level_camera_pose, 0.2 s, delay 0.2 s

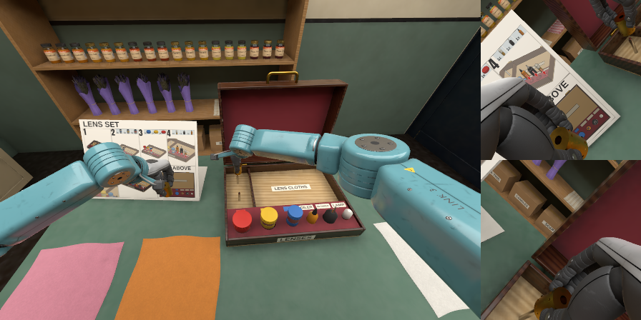R -14 485 501, 0 100 0, -9 0 100, 22, tips 15 28 124, 21 63 125, 4 65 125. L -229 443 365, 0 100 1, -10 1 -100, 22, tips 15 -27 124, 21 -63 125, 4 -65 125. Base. Head -5 42. Camera 595, 0 67 74, 100 0 0
R496621375500600500491500600022t500500500i500500500m500500500 L443611341500600501490501400022t500500500i500500500m500500500 B500500500 E500500

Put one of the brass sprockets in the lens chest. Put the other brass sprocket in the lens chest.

R496624376500600500491499600007t500515496i499491498m501493497 L443611341500600501490501400007t501485496i499510496m500505498 E501500
